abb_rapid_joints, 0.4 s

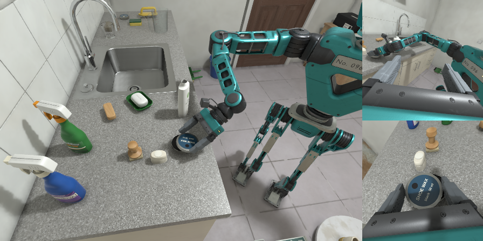R joints 87 59 -101 104 -151 70 92, 587 -365 57, 72 -39 -58, -49 -87 0, 82. L joints 46 29 -16 110 -56 79 -30, 372 61 286, -24 -97 -7, -97 23 12, 94. Torso joints 196. Camera 911 -162 587, -54 -39 -75, -60 80 1
T_ROB_R: MoveAbsJ [87.3,58.6,-101.0,103.8,-151.3,70.4,92.0], vmax, fine, tool0;
T_ROB_R: g_MoveTo 82.0;
T_ROB_L: MoveAbsJ [46.0,28.9,-15.7,109.6,-56.2,78.7,-30.0], vmax, fine, tool0;
T_ROB_L: g_MoveTo 94.0;
Set_torso [196.2];

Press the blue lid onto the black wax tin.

T_ROB_R: MoveAbsJ [84.9,61.2,-101.8,103.6,-156.8,67.4,93.8], vmax, fine, tool0;
T_ROB_R: g_MoveTo 72.3;
